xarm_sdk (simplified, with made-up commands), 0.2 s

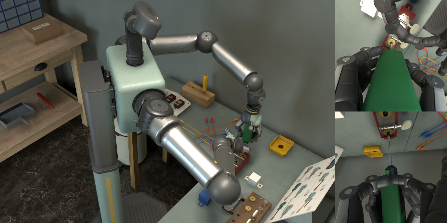R 504 -154 170, 68 44 -59, -54 84 0, 0, tips 0 -10 128, 23 91 138, 0 5 130, -23 94 137. L 543 -130 193, 0 -3 -100, -84 55 -1, 36, tips 0 27 145, 23 -23 146, 0 -26 146, -23 -23 146. Base. Camera -156 -1132 1346, 22 72 -66, 96 -28 2
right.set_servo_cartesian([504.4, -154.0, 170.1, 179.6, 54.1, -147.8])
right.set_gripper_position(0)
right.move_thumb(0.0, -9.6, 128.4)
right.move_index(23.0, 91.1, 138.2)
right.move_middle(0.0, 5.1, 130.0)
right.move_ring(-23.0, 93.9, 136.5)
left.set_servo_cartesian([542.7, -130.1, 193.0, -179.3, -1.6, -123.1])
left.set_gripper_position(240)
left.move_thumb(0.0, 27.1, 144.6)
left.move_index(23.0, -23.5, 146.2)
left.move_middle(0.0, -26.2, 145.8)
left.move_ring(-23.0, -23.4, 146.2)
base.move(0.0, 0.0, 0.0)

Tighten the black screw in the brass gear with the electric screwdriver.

right.set_servo_cartesian([504.2, -154.3, 170.4, 179.6, 54.2, -147.8])
right.move_thumb(0.0, -8.0, 127.4)
right.move_index(23.0, 91.2, 137.4)
right.move_middle(0.0, 2.2, 129.1)
right.move_ring(-23.0, 96.5, 134.5)
left.set_servo_cartesian([542.2, -130.5, 194.0, -179.4, -1.7, -122.2])
left.set_gripper_position(142)
left.move_thumb(0.0, -3.5, 132.3)
left.move_index(23.0, -7.5, 141.2)
left.move_middle(0.0, -6.8, 139.2)
left.move_ring(-23.0, -7.5, 141.2)
base.move(-0.1, 0.0, 0.0)
